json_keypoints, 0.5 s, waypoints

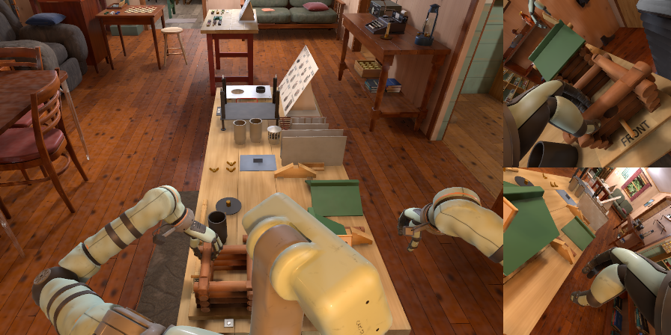R 529 -231 232, 0 0 -100, 97 26 0, 36, tips 12 15 105, 17 63 105, 3 64 105. L 449 253 109, -4 -2 -100, -29 96 -1, 20, tips 12 -23 104, 18 -55 105, 3 -55 105. Base. Camera -110 -33 836, 79 22 -58, 27 -96 0
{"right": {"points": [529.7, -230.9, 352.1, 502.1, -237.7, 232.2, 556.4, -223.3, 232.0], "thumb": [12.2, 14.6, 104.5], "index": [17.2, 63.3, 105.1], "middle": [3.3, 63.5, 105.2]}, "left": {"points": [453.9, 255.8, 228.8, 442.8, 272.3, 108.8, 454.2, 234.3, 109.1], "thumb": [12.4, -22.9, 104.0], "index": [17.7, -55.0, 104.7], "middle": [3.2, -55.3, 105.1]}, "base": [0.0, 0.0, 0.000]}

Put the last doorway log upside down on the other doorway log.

{"right": {"points": [552.2, -221.8, 335.3, 523.0, -224.5, 215.4, 578.2, -209.4, 215.3], "thumb": [12.3, 14.4, 104.5], "index": [18.2, 64.3, 105.1], "middle": [3.3, 64.5, 105.2]}, "left": {"points": [453.6, 255.6, 228.3, 442.4, 272.6, 108.3, 454.0, 233.7, 108.6], "thumb": [12.4, -21.7, 104.0], "index": [18.1, -56.6, 104.7], "middle": [3.2, -56.3, 105.1]}}
